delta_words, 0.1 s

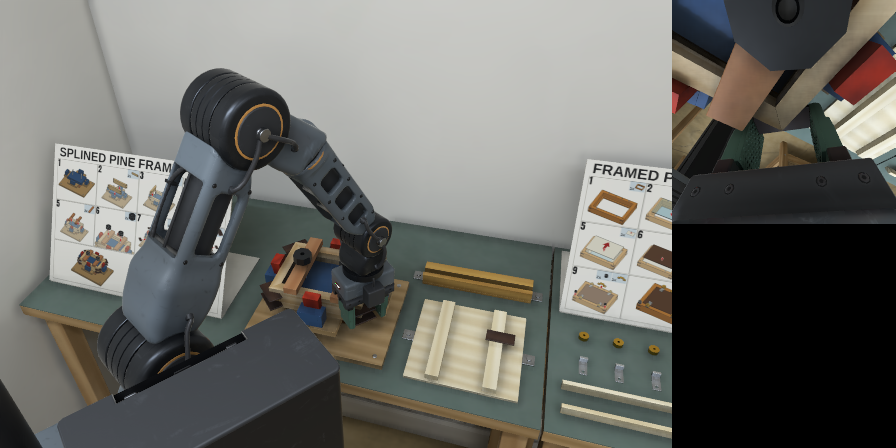R 15 782 750, -1 100 0, 89 1 45, 51. Base. Camera 882, -3 61 79, 100 4 0

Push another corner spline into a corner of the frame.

R right 0 open 15
